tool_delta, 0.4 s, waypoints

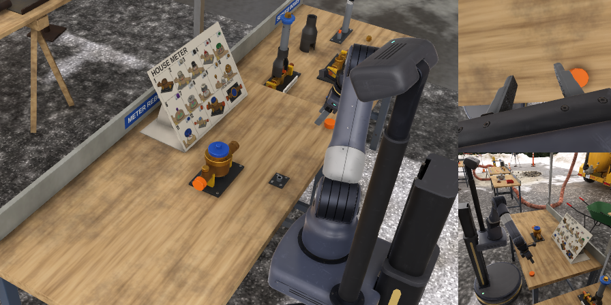R 391 1226 1678, -36 92 13, 33 0 94, 60. Base. Camera 1314, 4 64 76, 100 -6 0

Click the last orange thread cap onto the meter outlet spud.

R467573501490523516501 B500500500
